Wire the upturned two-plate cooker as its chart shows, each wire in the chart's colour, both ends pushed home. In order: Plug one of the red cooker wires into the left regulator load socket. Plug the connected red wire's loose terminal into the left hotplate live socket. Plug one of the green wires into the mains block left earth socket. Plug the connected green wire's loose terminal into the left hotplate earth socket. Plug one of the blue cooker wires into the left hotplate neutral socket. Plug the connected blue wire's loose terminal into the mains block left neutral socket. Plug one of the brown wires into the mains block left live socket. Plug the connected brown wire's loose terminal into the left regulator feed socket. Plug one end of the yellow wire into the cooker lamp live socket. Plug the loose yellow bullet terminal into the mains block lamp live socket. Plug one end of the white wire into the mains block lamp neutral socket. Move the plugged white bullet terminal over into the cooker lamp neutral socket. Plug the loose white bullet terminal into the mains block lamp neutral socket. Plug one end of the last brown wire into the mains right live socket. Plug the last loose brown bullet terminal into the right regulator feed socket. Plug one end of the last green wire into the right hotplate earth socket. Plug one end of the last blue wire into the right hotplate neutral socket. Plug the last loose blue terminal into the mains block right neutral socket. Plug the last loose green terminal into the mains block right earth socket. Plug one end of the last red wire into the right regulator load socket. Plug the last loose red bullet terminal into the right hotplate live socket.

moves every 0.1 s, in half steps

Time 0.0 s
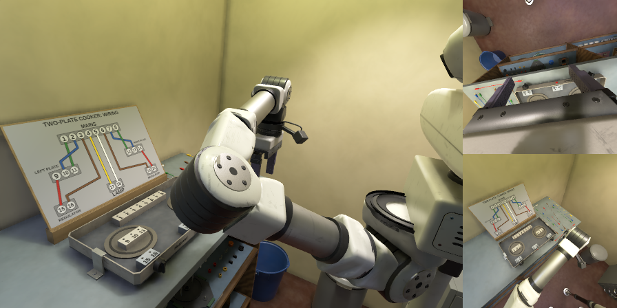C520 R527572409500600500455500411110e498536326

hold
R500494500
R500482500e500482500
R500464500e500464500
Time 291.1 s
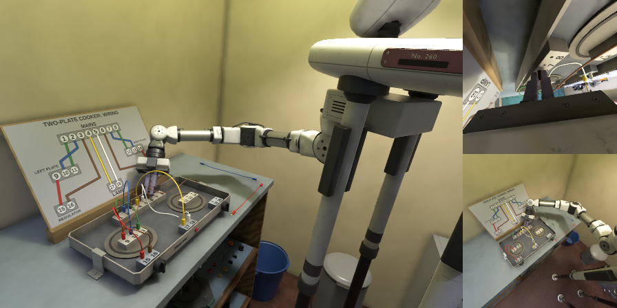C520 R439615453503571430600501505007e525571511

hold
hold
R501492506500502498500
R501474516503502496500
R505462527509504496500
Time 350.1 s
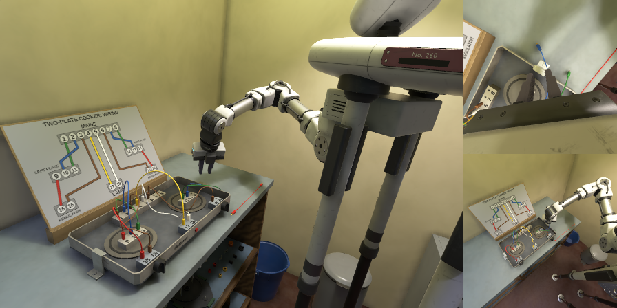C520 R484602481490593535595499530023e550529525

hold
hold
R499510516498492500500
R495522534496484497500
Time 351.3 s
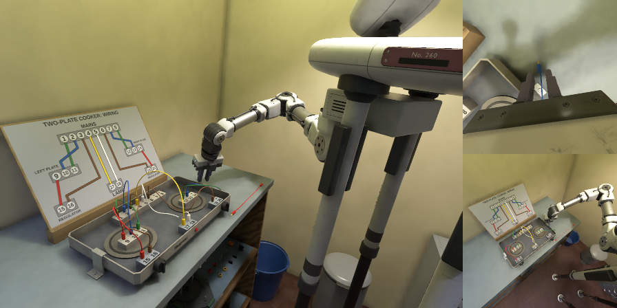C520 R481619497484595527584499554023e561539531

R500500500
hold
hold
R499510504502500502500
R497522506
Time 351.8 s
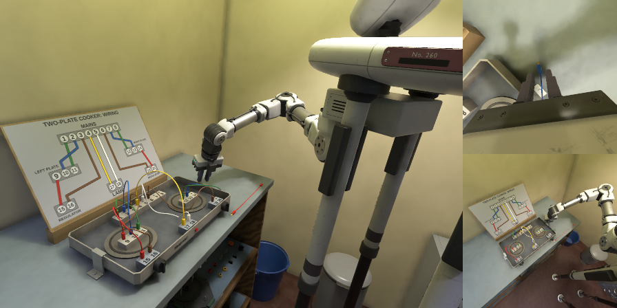C520 R481620497483595528584499554023e561540531

R494532509502500502500
R494534509502500502500
R494528509
R497520506502500500500
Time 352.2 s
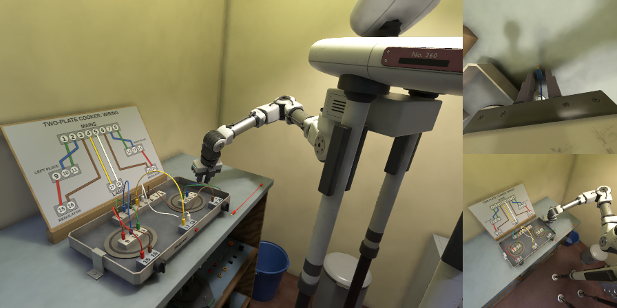C520 R480626499482594529584500554023e561544532

R497510504
hold
hold
R500498500500500500477
hold
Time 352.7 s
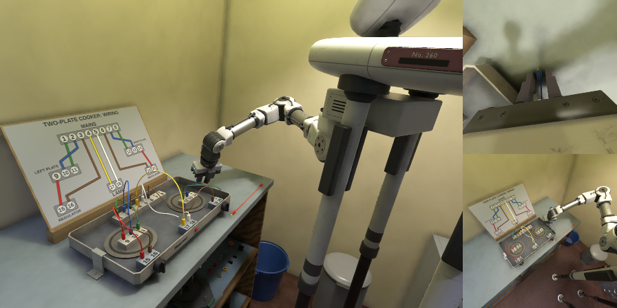C520 R480627499482594529584499554023e560544532

R500500500
hold
hold
hold
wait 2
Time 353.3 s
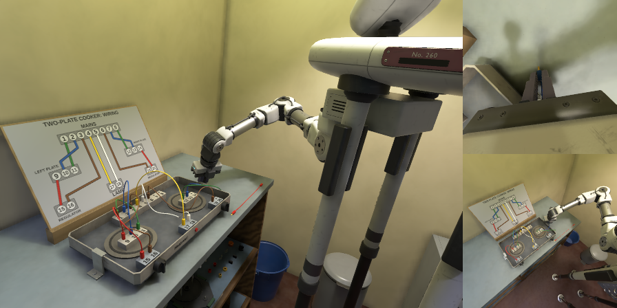C520 R480627499482594529584499554010e560544532

R502478502
R502456502e509466498
R500438500496502499500
R497434495492502498500
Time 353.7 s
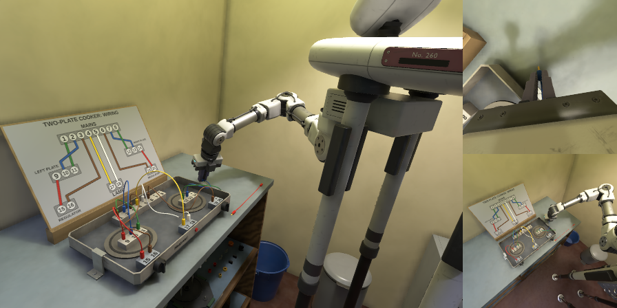C520 R480618499482594528584500554010e562539531

R490432488484504497500
R485430481478506496500
R479422469469508492500
R475412462463510489500e489488496
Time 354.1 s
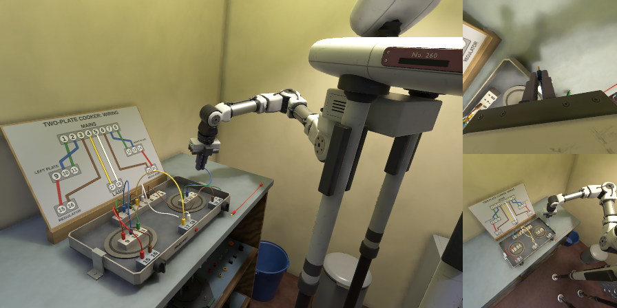C520 R477603495487598512587505550010e563536531

R472404456460510488500e475490491
R468404453458512488500e467494490
R463412448456512485500e456506487
R454424442454512483500e437508479
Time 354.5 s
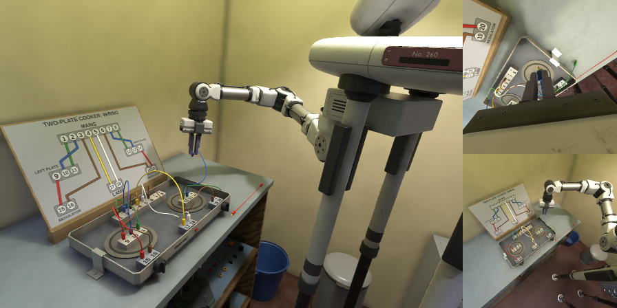C520 R470585485497599484591510540010e557535529

R444442434453512481500e424518473
R435458428453514481500e415526467
R429478425455512481500e414540463
R427494427457512479500e413546456
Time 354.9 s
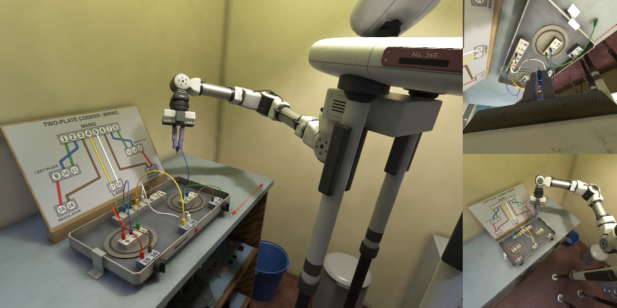C520 R459577473506590457595508530010e541540523

R430520433461510480500e423556456
R438540443467508483500e435554459
R453564460476506489500
R466580475483504493500
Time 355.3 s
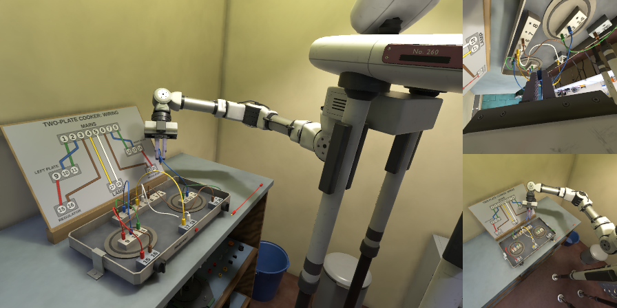C520 R446586460513576436597503524010e527551514

R476588487489504494500
R482586490493502496500e487550485
R485576493494502497500e489540486
R491566496e490534488
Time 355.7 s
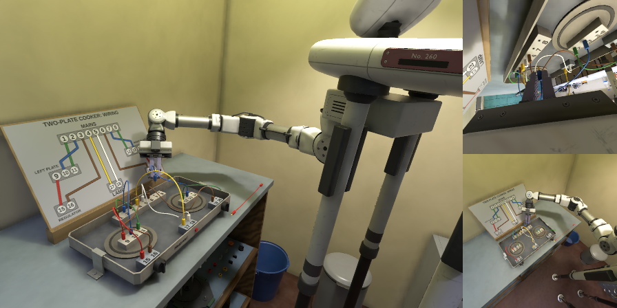C520 R443601459515572432597501522010e523562511

R493554496e496524491
R497550495
R498528498
R500512500
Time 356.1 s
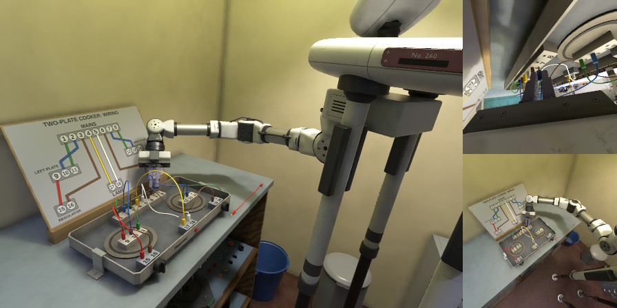C520 R442610458515571431598501522010e522566509

hold
hold
hold
hold
hold
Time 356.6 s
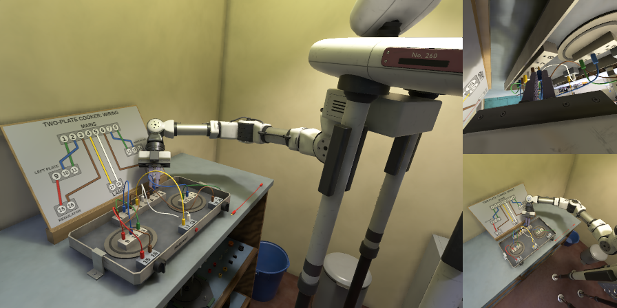C520 R442610458515571432598501522010e522566509

hold
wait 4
R500502500
R500504500
R500506500
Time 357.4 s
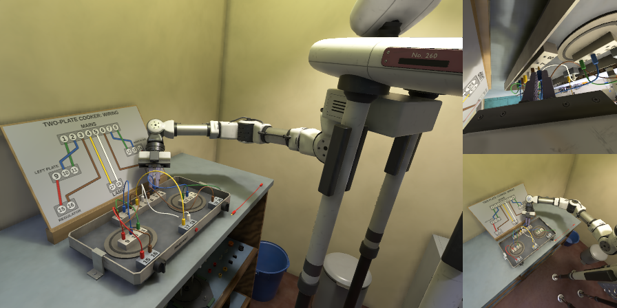C520 R442611458515571431598501522010e523566509

R500508500
R500510500
R500510500
R500512500
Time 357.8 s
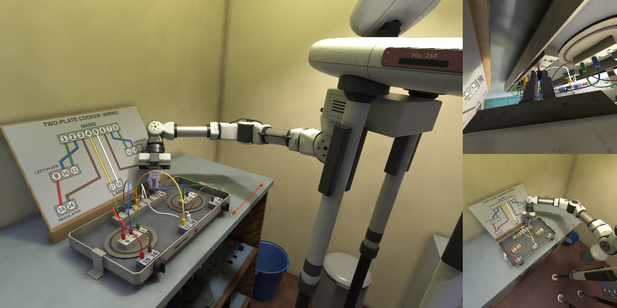C520 R442613458515571431598501522010e523567509

R500512500
R500514500
R500516500
R500520500
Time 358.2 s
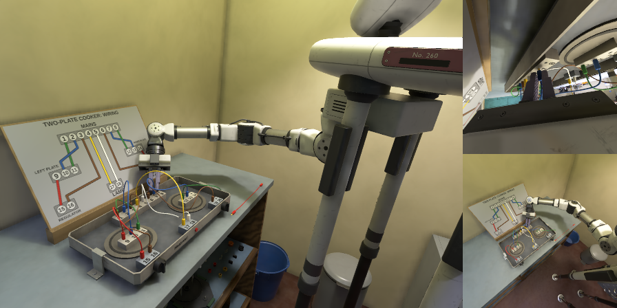C520 R442614458514571431598501522010e522568509

R500522500
R500526500
R500526500
R500528500
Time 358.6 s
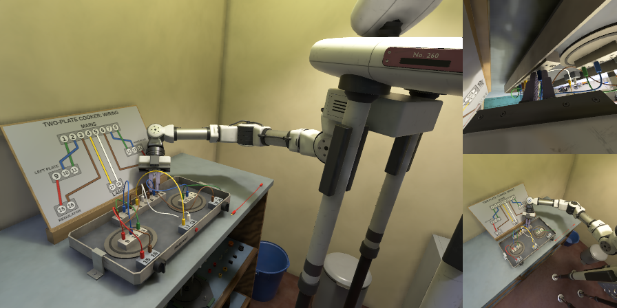C520 R442615458515570430598502522010e522570508

R500532500
R498502502500500500500
R500502502502500498500
hold
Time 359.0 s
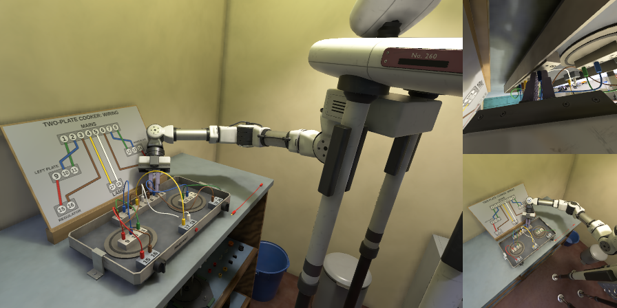C520 R442615458515570430597501523010e522570508

hold
hold
hold
R502500502504502501500
R502496502
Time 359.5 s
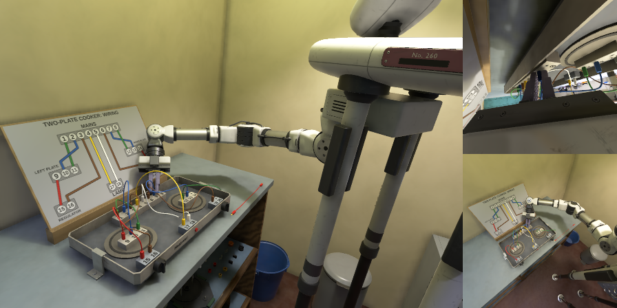C520 R442615458515571431598501522010e522570508

R500496502502500500500
hold
hold
R500496500500500500509
hold
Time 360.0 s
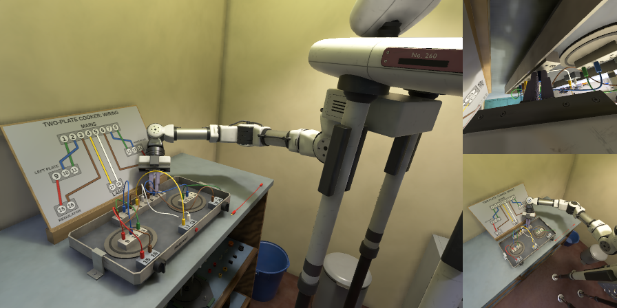C520 R442615458515571432598501522007e523570508

hold
hold
hold
hold
R500500502
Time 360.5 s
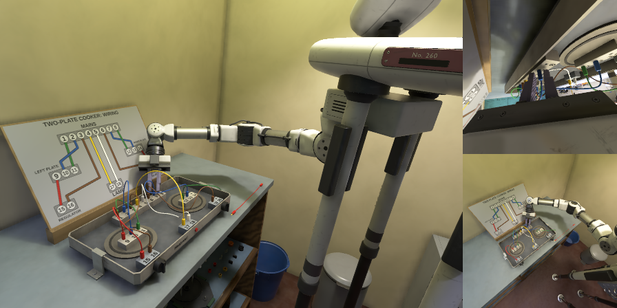C520 R442614458515571431598501522016e523569508

R500484510500500498500
R498464520503502496500
R505448525509506496500e506462513
R518444524516510493503e519448526
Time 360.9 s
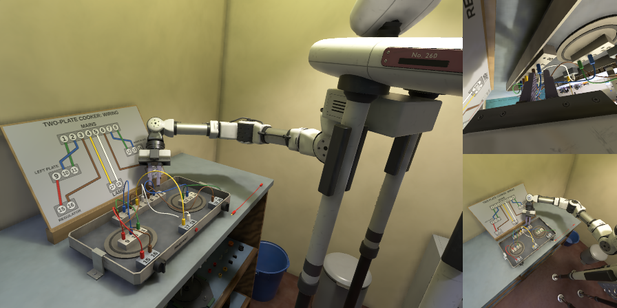C520 R441610461515572432598499521016e523566509

R539440520522516490500e533440539
R554438517529522485506e544432543
R570438516538526485500e560416546
R587450515542530484500e567414544
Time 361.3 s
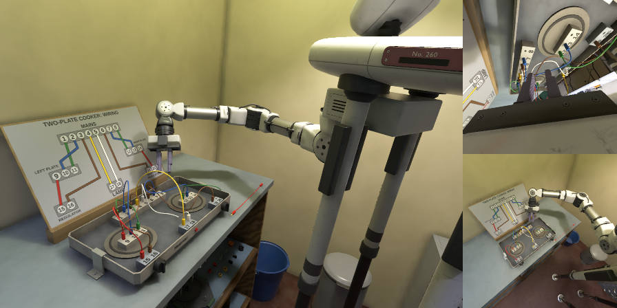C520 R452597465513584447599488505022e531552518

R597464517542532486500e577416542
R602480520541534488500e579418534
R604494520541534490500e581418526
R604506520540534492500e576422517
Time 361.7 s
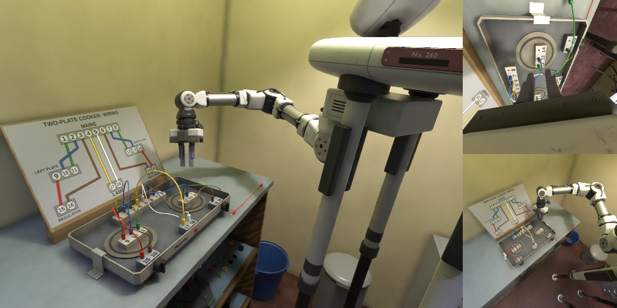C520 R471592469510595470596483477022e547535525

R602520520540536494500
R596534519539536498500e559464512
R584546517537534499500e545484511
R571550514533532500500e529502510
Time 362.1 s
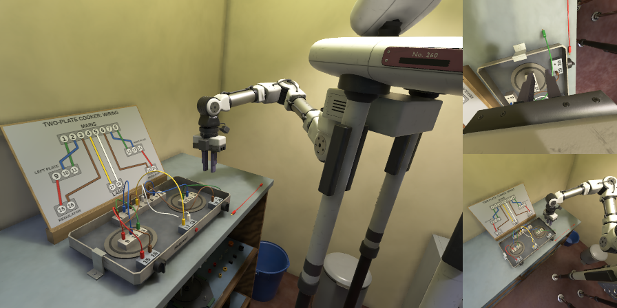C520 R491598473507600495587491451022e559526527

R555546513526526501500e517512509
R539536508518518502500
R520520504
R508506502504504501500
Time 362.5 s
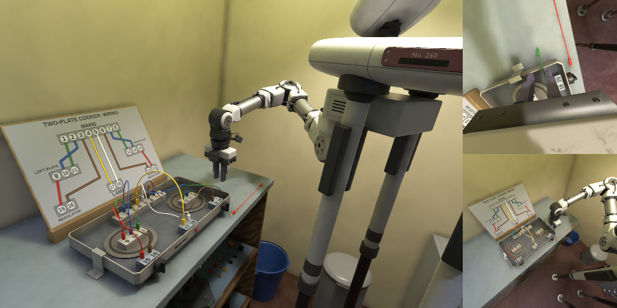C520 R499605474506600508579500439022e561527528

hold
R500500500500500500500
R498500500
hold
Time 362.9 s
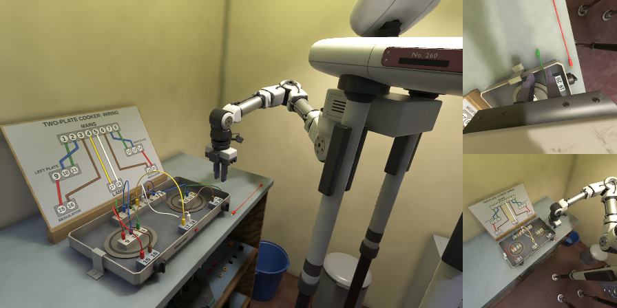C520 R499605474506600508579500439022e561527528

R503502505496496501500
R510508512489492506500
R520514524482486511500
R526518532475482515500
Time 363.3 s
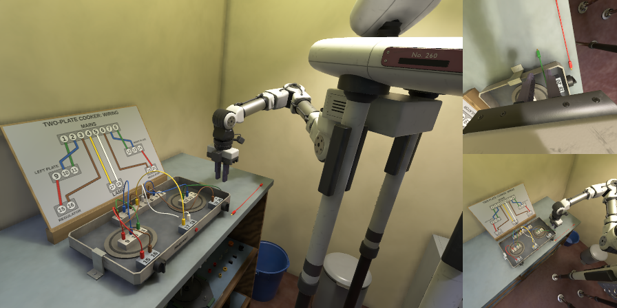C520 R500606476503600503581499442022e569531531

R526526534474480517500
R521534529478482516500
R513540517486488509500
R505542505493494505500e524530505
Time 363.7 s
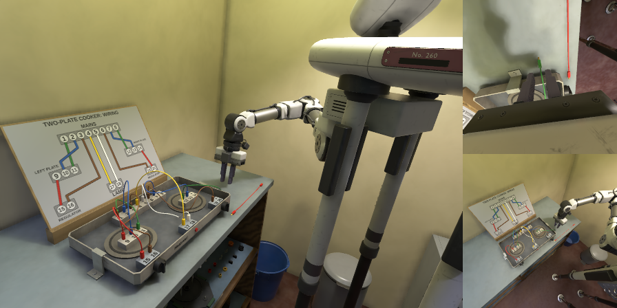C520 R505613482493599486588499453022e586543535

R500534500
hold
hold
hold
